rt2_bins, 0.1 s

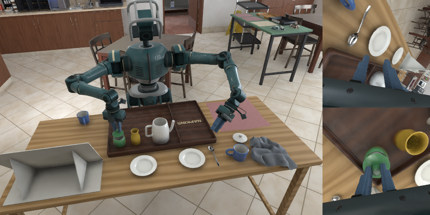R 493 -227 116, 1 2 -100, 43 90 2, 18. L 618 277 134, 30 -64 -71, 31 -64 71, 30. Base. Camera 1436 -107 863, -82 11 -56, 16 99 -4

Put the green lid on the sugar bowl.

0 129 128 126 128 128 128 218 128 128 128 128 128 128 185 128 128 128
